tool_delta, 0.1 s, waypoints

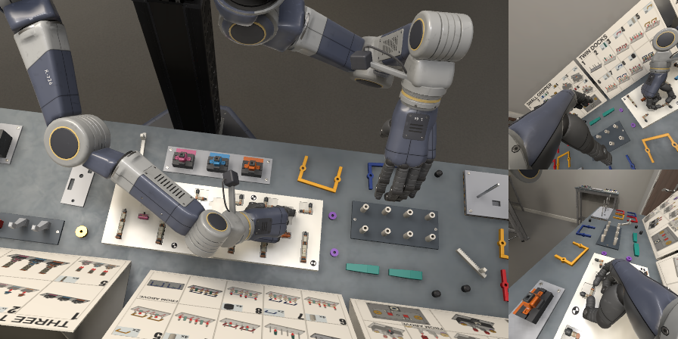R 61 986 283, 6 87 49, 99 0 -12, 11, tips 18 28 107, 17 64 108, 6 43 66, -10 40 59, -21 40 54. L 245 725 290, 0 100 0, 12 0 99, 96, tips 15 12 123, 21 -106 124, 4 -106 125, -13 -107 122, -28 -104 102. Base. Camera 1006, 2 93 36, 100 -2 0

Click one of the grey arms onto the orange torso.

R508500488500499500489t501508496i502491496m500500498r500501498l500501499 L500500500500500500500 B500500500
